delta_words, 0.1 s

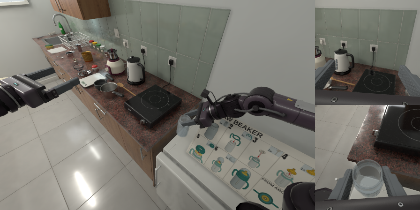R 132 452 385, -67 69 29, 40 0 92, 50. L -305 211 361, 46 7 89, 89 5 -46, 110. Base. Camera 699, 0 68 73, 100 0 0

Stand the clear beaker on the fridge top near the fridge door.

R left 14 down 50 near 13 ccw 8 close 10 L right 0 tipaway 0
